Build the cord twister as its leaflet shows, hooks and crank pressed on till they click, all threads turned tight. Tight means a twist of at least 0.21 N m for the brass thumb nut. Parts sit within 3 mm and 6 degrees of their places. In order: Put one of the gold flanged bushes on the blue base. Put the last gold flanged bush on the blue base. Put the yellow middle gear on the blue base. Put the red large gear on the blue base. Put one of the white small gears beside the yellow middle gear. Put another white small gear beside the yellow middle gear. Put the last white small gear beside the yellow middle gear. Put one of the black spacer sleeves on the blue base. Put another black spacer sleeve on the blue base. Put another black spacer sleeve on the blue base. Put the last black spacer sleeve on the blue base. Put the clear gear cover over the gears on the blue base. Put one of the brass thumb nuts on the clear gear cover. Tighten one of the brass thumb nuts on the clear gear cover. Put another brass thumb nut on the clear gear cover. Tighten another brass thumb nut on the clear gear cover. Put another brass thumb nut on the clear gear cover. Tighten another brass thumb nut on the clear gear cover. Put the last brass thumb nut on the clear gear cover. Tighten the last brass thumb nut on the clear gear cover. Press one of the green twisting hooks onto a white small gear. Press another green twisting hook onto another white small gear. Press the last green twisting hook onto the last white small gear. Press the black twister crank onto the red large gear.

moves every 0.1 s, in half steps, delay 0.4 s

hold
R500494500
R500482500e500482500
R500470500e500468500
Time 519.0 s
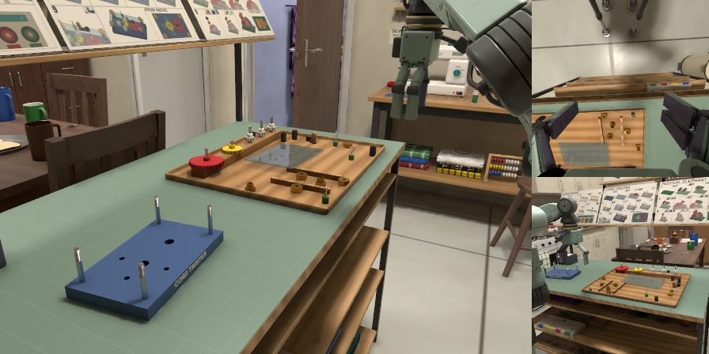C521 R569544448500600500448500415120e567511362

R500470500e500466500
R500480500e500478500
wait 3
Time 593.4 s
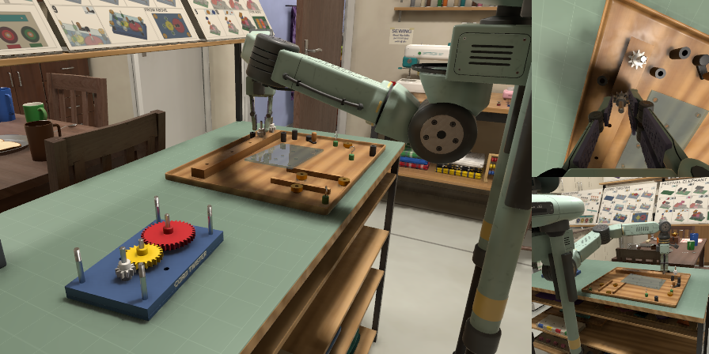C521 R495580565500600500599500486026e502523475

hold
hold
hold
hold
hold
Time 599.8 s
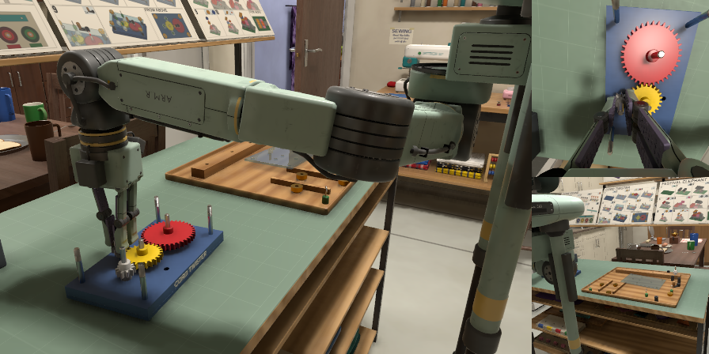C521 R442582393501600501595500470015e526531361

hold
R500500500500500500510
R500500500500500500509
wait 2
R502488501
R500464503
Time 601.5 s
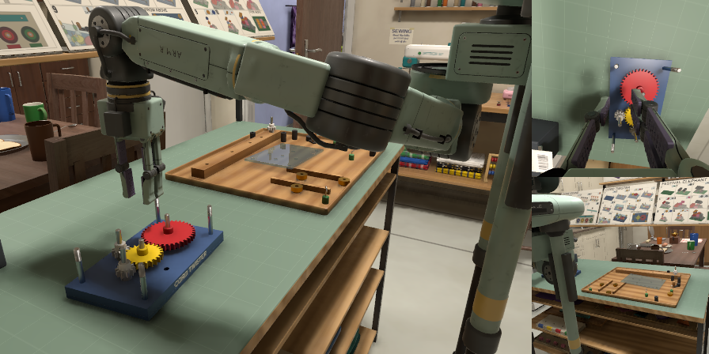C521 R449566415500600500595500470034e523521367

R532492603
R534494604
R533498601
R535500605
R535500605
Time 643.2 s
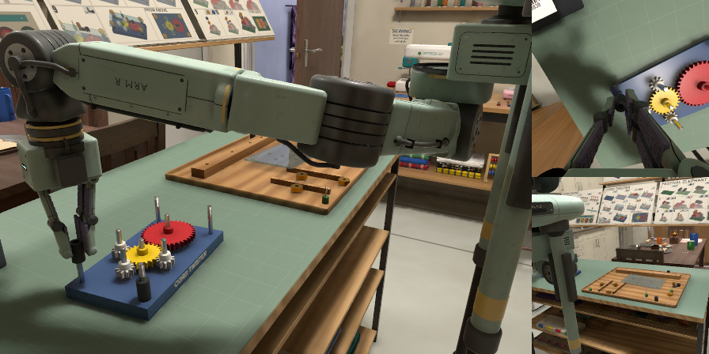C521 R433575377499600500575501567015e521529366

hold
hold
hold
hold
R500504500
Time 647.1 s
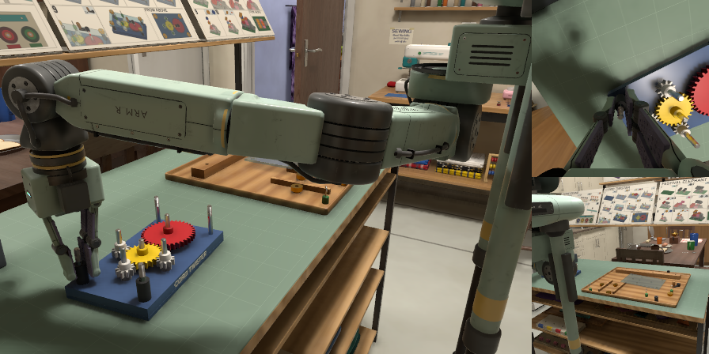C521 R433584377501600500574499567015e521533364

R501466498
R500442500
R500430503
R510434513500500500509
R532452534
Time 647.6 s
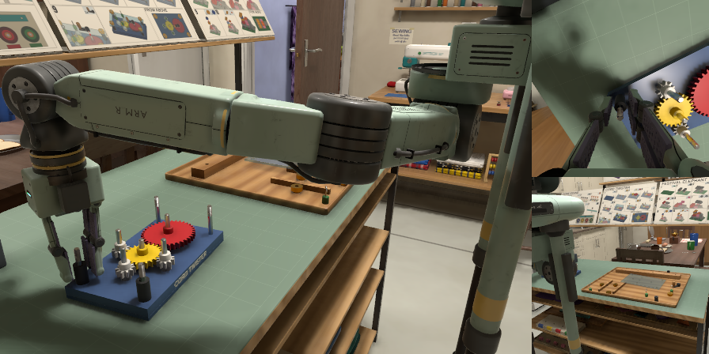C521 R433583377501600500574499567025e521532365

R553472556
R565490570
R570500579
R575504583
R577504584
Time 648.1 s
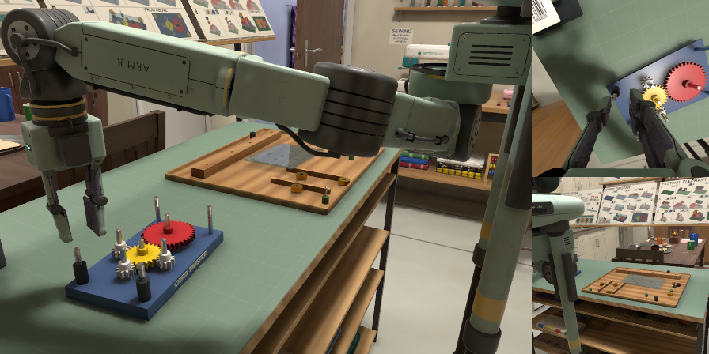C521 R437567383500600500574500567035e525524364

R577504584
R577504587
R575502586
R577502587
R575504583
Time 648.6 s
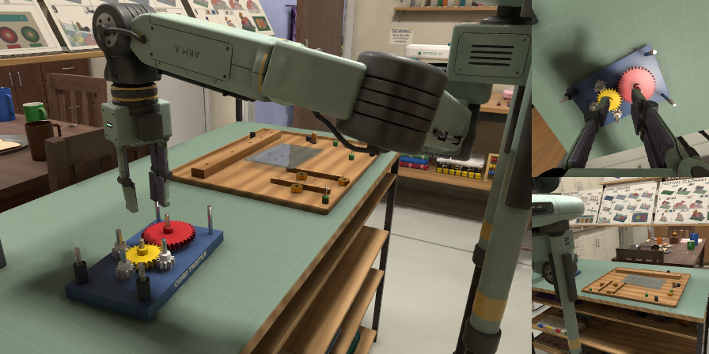C521 R456567404500600499574501567034e534522359

R577504584
R577502587
R575502583
R574504584
R575504586
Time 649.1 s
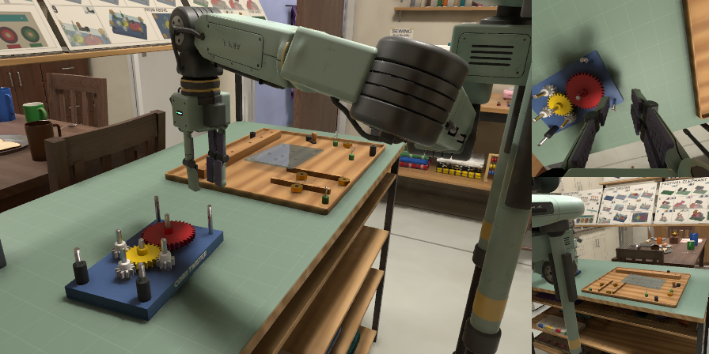C521 R477568426500600499574500567034e535518359

R575502586e453504532
R577502584e444512537
R575504586e438506548
R575504586e432504562
R574502584e436494570
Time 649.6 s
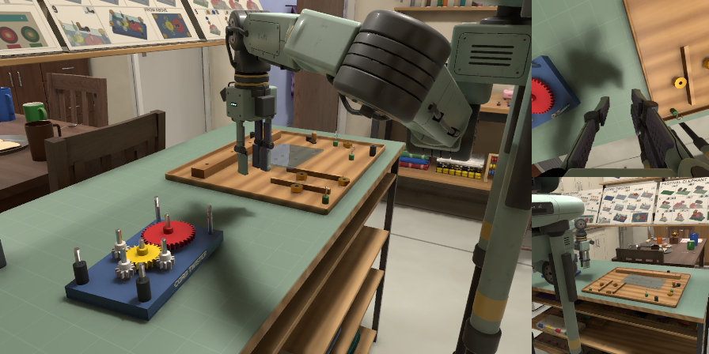C521 R497569448500600499574501567034e528514366

R577504584e431500583
R575502586e432498594
R574502584e434506608
R575502586e436512620
R574504584e445514627
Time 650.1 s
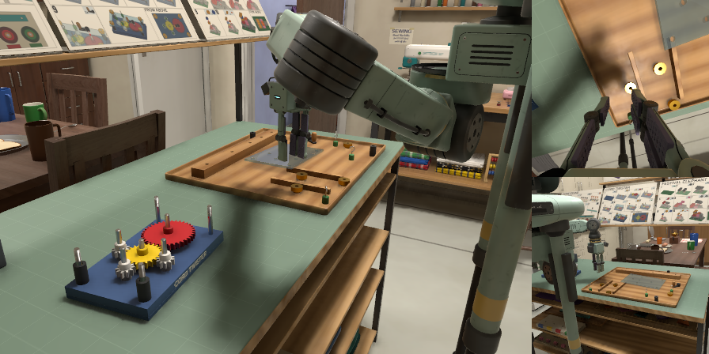C521 R517569471500600499574500567034e511513383

R575504583e459510632
R577502584e471510639
R575502583e489496633
R574502584e496506636
R574502584e508508635
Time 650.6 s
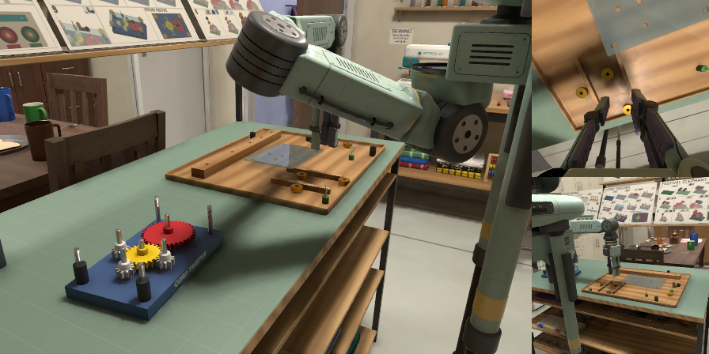C521 R537570493500600500574500567034e496515416

R574504584e522498625
R575502583e531498620
R575502583e533518621
R570504579e540516609
R556510565e538508582
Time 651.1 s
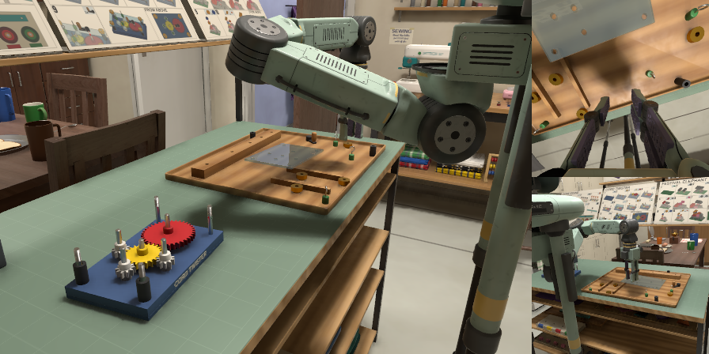C521 R557571515500600499574500567034e497515452

R540522546e529508555
R524530528e516512532
R509528512
R500518503
hold
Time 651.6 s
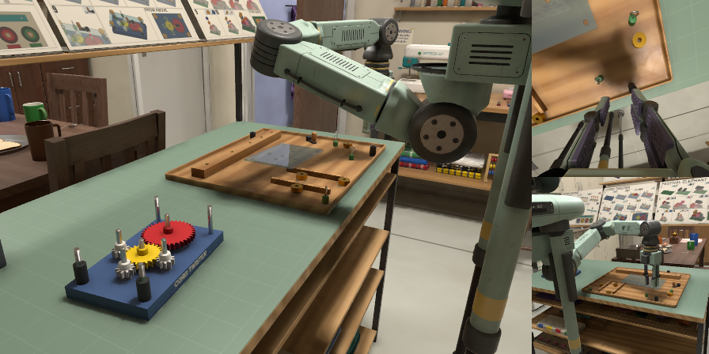C521 R576573536500600499574500567034e506517478

hold
hold
hold
hold
R499518502499500502492
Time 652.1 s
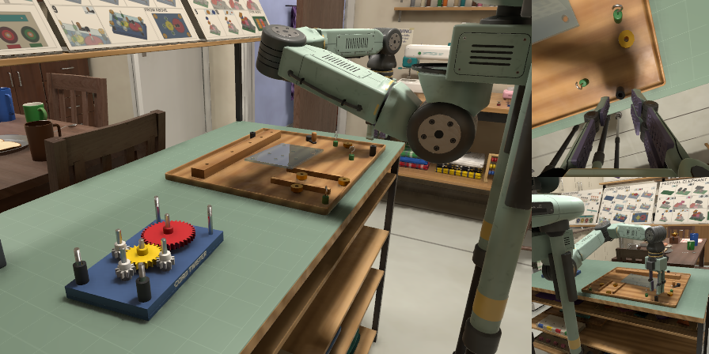C521 R577578537501600500574500567034e507519480

R499534502
R500538503
R500530500
R500522500
R500516500
R500508500
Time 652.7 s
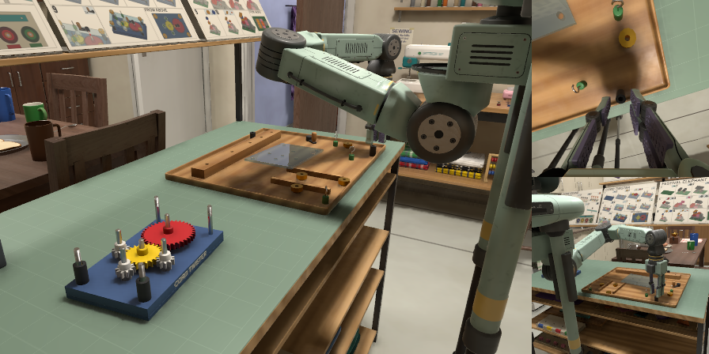C521 R577583538500600500574500567026e507521481

hold
hold
R500500500500498500482
hold
hold
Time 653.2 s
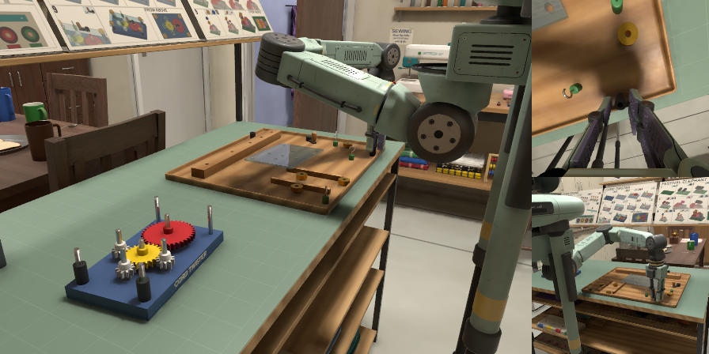C521 R577587538500600500574500567026e506523481

hold
hold
hold
hold
hold
R496474495
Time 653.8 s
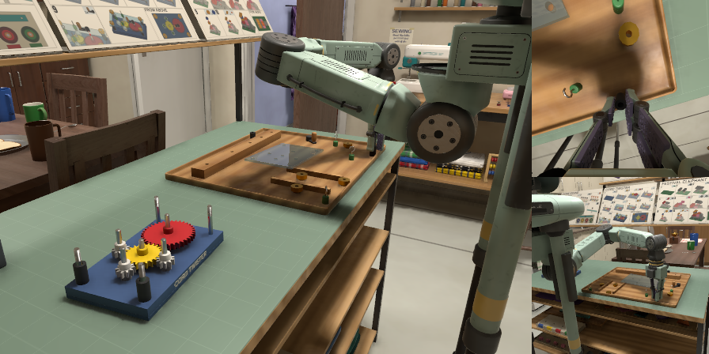C521 R577587538500600500574500567016e506523481

R488448486500498500500
R473434466500496500500
R457434447500492500500e472480435
R449436435500490500500e468482420
R444438432497490500500
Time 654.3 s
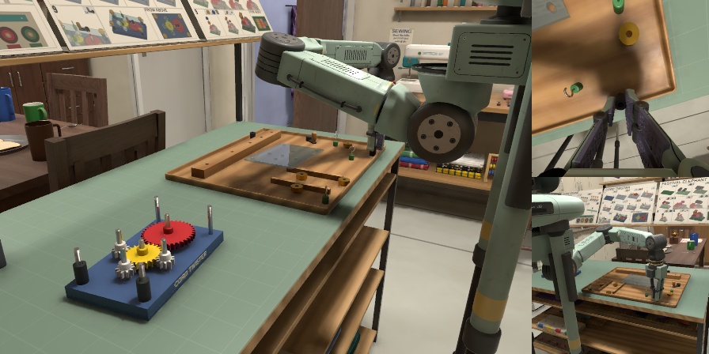C521 R576583537500600500574500568015e506520479

R442442428497492500500
R440448426497490500500
R437458424497490500500
R435468420497490500500e478514397
R432480418497488500500e480526394
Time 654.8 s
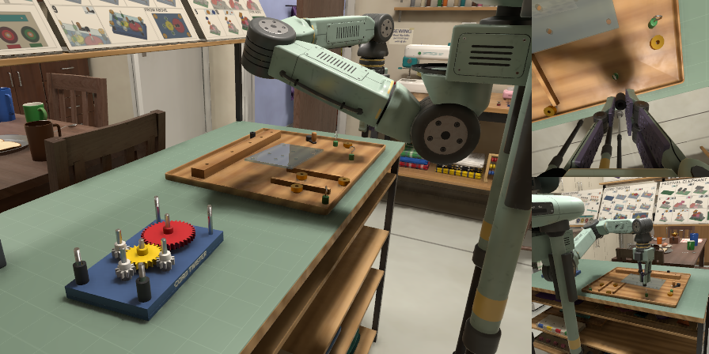C521 R564566522500600501568500573015e498515457

R431490416497488500500e489526386
R430496414497488500500e508506368
R432498415498488499500e521504365
R432500415499488502500e535498363
R430502414499488502500e550494362
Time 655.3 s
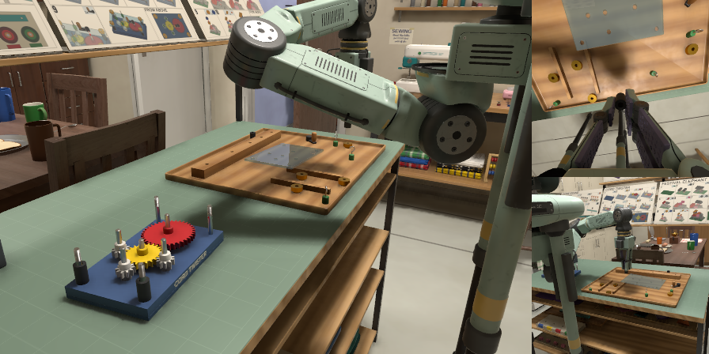C521 R547557501500600500561500579015e493518428

R431500416499488502500e562492371
R429498415498488499500e571492381
R431500416498488499500e569502397
R432500418499488502500e574498410
R432500415499488502500e572504419
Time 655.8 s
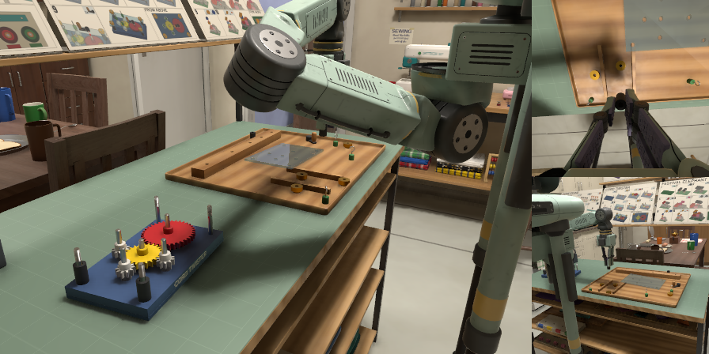C521 R526556476500600500550500586015e504518391

R432500415499488502500e576494430
R432502418499488502500e568496444
R429502415499488502500e571486454
R431504416500488500500e556498463
R431506416499488502500e540510470
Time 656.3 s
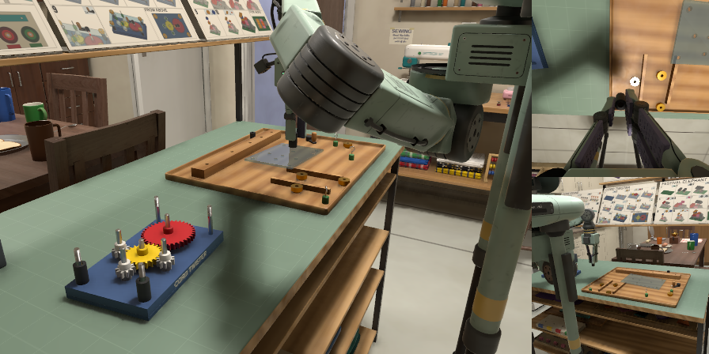C521 R510556456501600501542499591015e523519367

R431510416499488502500e538502476
R432510418499490502500e538490484
R436510423499490502500e526496490
R441512429499490502500
R454520445499492502500
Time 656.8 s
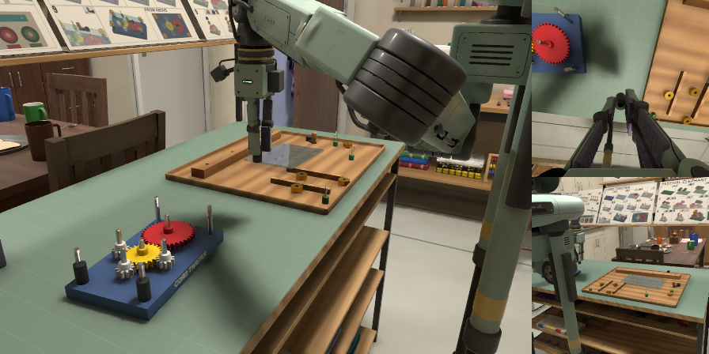C521 R489558431501600500530499595015e538519357

R468526463499494502500
R482524484
R492520494
hold
hold
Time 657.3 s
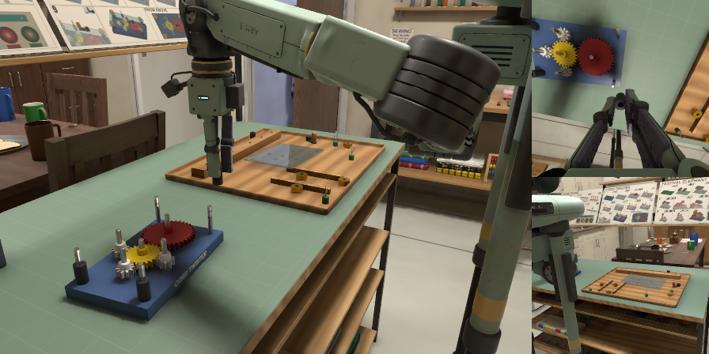C521 R477561415501600500523500597015e542521355

hold
hold
hold
hold
hold
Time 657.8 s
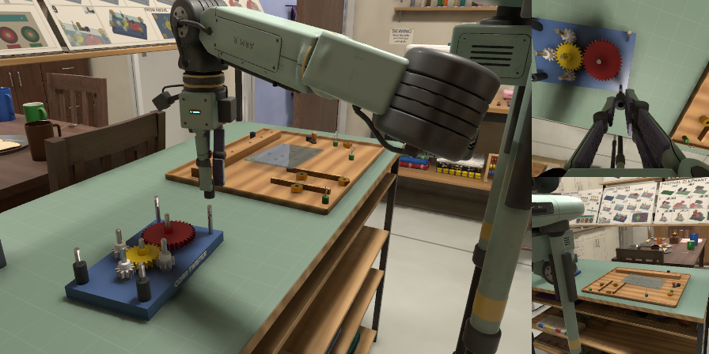C521 R475565413500600500522500597015e541522355

R500504500
R499508502
R499512502
R499512502
R500512500
R500512500
R500512500
R500510500
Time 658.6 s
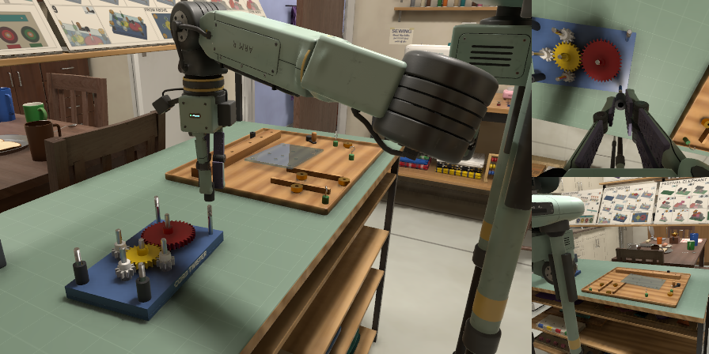C521 R475567413500600500522500597015e541523354

R500510500
R500512500
R500512500
R500512500
R500510500
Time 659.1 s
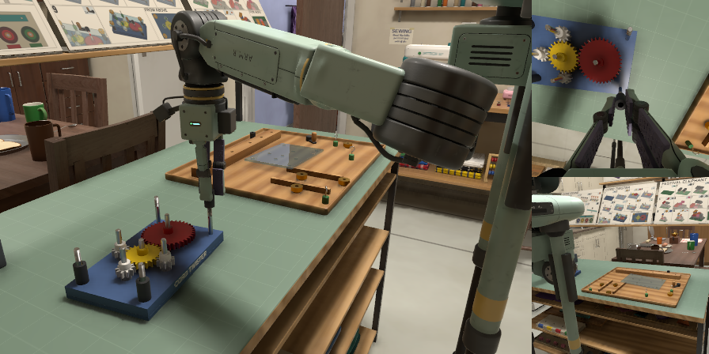C521 R475570413500600500522500597015e541524354

R500510500
R500512500
R500512500
R500512500
R500512500
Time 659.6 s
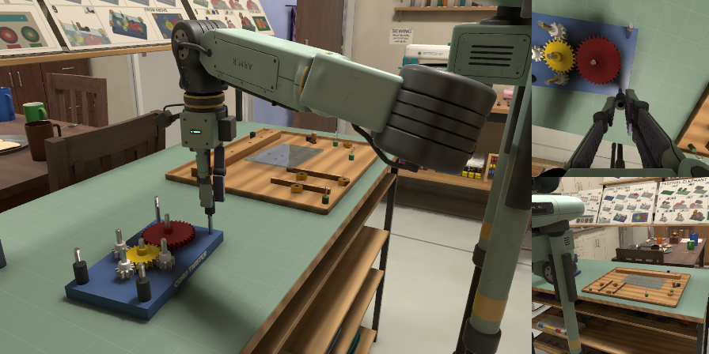C521 R475573413500600500522500597015e541526354

R500512500
R500512500
R500510500
R500510500
R500512500
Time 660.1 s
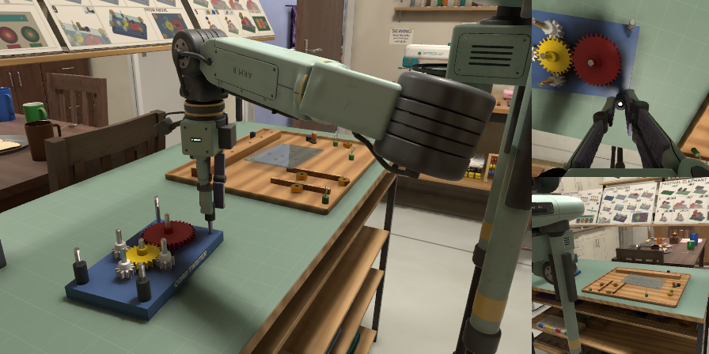C521 R475576413500600500522500597015e541527353

R500512500
R500512500
R500512500
R500512500
R500510500
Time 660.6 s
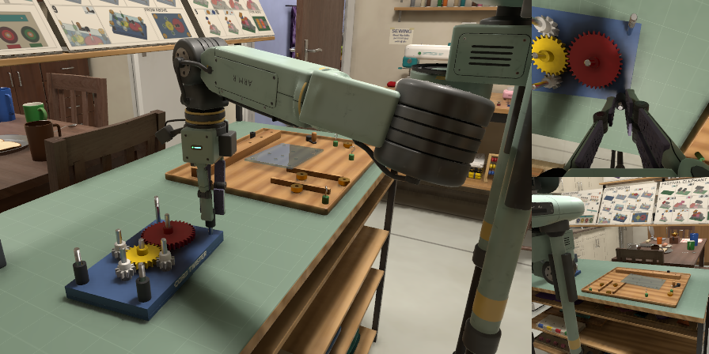C521 R475579413500600500522500597015e541529353

R500510500
R500508500
R500506500
hold
hold
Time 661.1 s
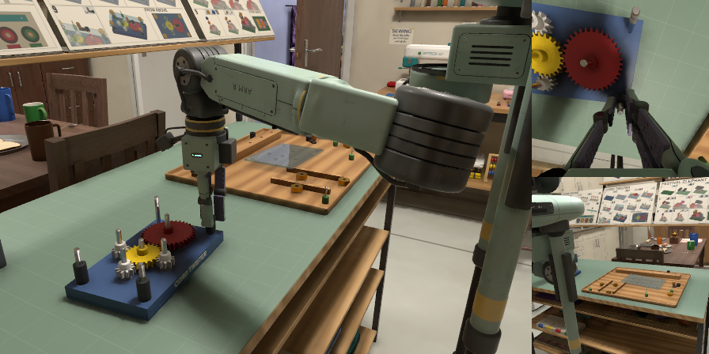C521 R475582413500600500522500597015e541530352

R500502500500500500510
hold
hold
hold
R500484500
R500458500
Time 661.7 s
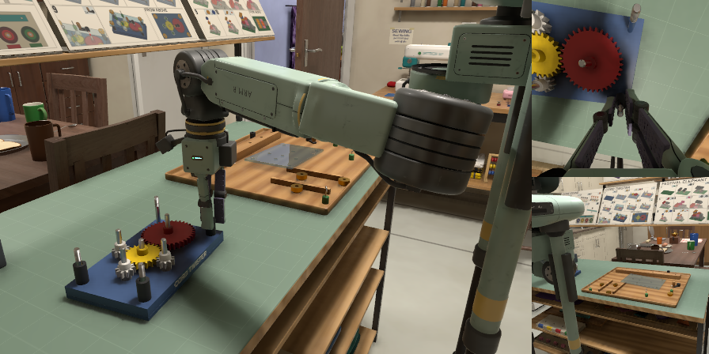C521 R475583413500600500522500597019e541531352

R500438503
R501430508
R502440530500500500509
R504466566
R506490593500498500500
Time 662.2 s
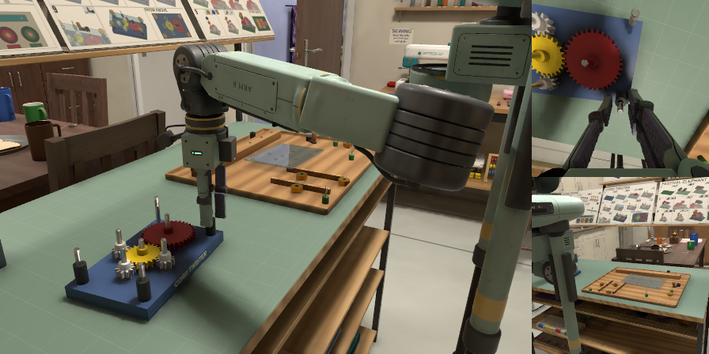C521 R475577413500600500522500597026e541527353

R509498610
R511502614500498500500
R511504614501498498500
R509504613501498498500
R509504616
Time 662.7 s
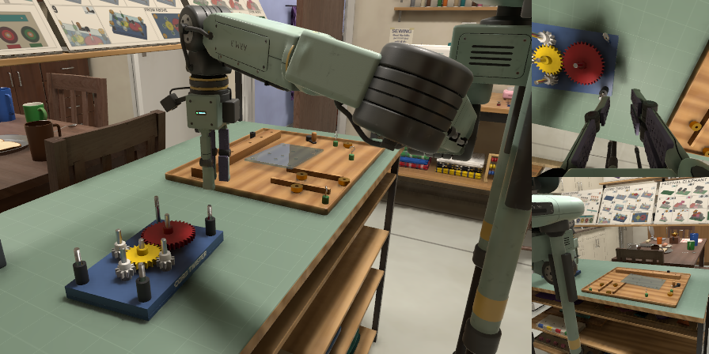C521 R476567429500600500522500598035e531519361

R511504614502498501500e437488575
R510504611e439498576
R508504615502498501500e431522583
R509504613e436522590
R510504611502498501500
